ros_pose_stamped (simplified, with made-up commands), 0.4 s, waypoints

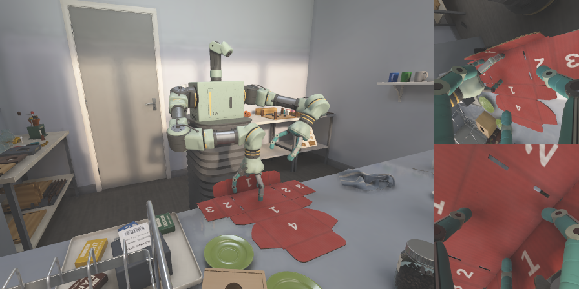R 492 -51 809, -1 0 -100, -100 0 1, 115, tips 0 -66 147, 57 33 147, -57 33 147. L 492 111 945, -10 -55 -83, -18 83 -53, 100, tips 0 58 147, 50 -29 147, -50 -29 147. Base. Camera 1175 -491 1238, -88 38 -27, 40 92 -2
right_pose: {position: {x: 0.4921, y: -0.0513, z: 0.8092}, orientation: {x: 0.708, y: -0.706, z: -0.002, w: 0.002}}
right_gripper: {position: 0.1151}
right_thumb: {thumb_x: 0.0000, thumb_y: -0.0656, thumb_z: 0.1467}
right_index: {index_x: 0.0568, index_y: 0.0328, index_z: 0.1466}
right_middle: {middle_x: -0.0567, middle_y: 0.0329, middle_z: 0.1465}
left_pose: {position: {x: 0.4920, y: 0.1109, z: 0.9448}, orientation: {x: 0.073, y: -0.954, z: 0.282, w: 0.074}}
left_gripper: {position: 0.1002}
left_thumb: {thumb_x: 0.0000, thumb_y: 0.0582, thumb_z: 0.1469}
left_index: {index_x: 0.0505, index_y: -0.0287, index_z: 0.1468}
left_middle: {middle_x: -0.0503, middle_y: -0.0291, middle_z: 0.1466}
base: {forward: 0.0000, left: 0.0000, turn_left: 0.000}

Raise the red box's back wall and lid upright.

right_pose: {position: {x: 0.4924, y: -0.0512, z: 0.8089}, orientation: {x: 0.707, y: -0.707, z: -0.002, w: 0.002}}
right_gripper: {position: 0.1146}
right_thumb: {thumb_x: 0.0000, thumb_y: -0.0658, thumb_z: 0.1467}
right_index: {index_x: 0.0569, index_y: 0.0331, index_z: 0.1463}
right_middle: {middle_x: -0.0564, middle_y: 0.0332, middle_z: 0.1466}
left_pose: {position: {x: 0.5256, y: 0.1382, z: 0.9571}, orientation: {x: 0.251, y: -0.874, z: 0.365, w: 0.199}}
left_gripper: {position: 0.1007}
left_thumb: {thumb_x: 0.0000, thumb_y: 0.0578, thumb_z: 0.1469}
left_index: {index_x: 0.0505, index_y: -0.0285, index_z: 0.1467}
left_middle: {middle_x: -0.0499, middle_y: -0.0287, middle_z: 0.1466}
base: {forward: 0.0000, left: -0.0001, turn_left: 0.000}
